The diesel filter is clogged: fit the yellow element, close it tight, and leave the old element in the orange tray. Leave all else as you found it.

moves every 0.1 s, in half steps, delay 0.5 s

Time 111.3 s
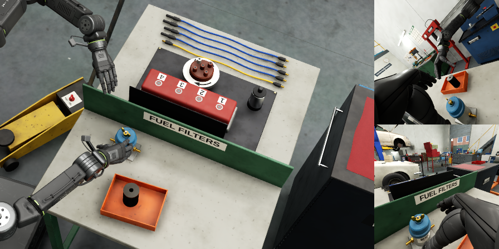C558 R485901471486574566597498523081t512489603i518589604m503590605r489590602l476588586e413867386 L471885522513594468463534587081t513510603i518411604m503410605r489410602l476412586e398855598

hold
hold
hold
hold
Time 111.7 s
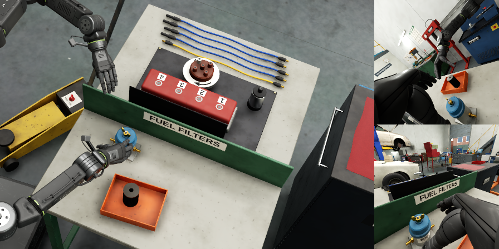C558 R485901471486574566597498523081t512489603i518589604m503590605r489590602l476588586e413867386 L471885522513594468463534587081t512510603i518411604m503410605r490410602l476412585e398855598

hold
hold
hold
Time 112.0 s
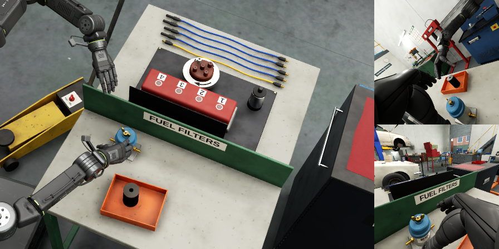C558 R485901471486574566597498523081t512489603i518589604m503590605r489590602l476588586e413867386 L471885522513594468463534586081t512510603i518411604m503410605r490410602l476412585e398855598

hold
hold
hold
hold
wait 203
done
